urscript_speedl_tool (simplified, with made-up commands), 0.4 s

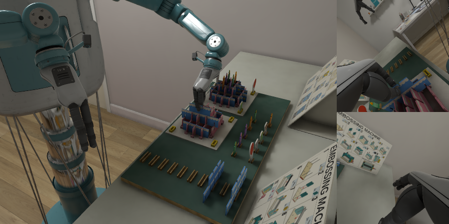R -194 381 504, 0 100 0, 48 0 -88, 96, tips 15 -12 123, 21 106 124, 4 106 125. L 96 584 882, -4 99 -12, 43 13 89, 0, tips 16 -41 124, 16 -54 126, 7 -45 63. Base. Camera 710, -1 56 83, 100 3 0

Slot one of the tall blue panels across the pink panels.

right: speedl(in_tool([0.000, 0.000, 0.000, 0.00, 0.00, 0.00]), a=5)
right: rq_move(0)
right: set_thumb([0.000, 0.000, 0.000])
right: set_index([0.000, 0.000, 0.000])
right: set_middle([0.000, 0.000, 0.000])
left: speedl(in_tool([-0.002, -0.001, -0.006, 0.00, 0.00, 0.00]), a=5)
left: rq_move(255)
left: set_thumb([-0.004, 0.019, 0.007])
left: set_index([-0.003, -0.022, 0.008])
left: set_middle([0.000, 0.000, 0.000])
set_base([0.000, 0.000, 0.000])
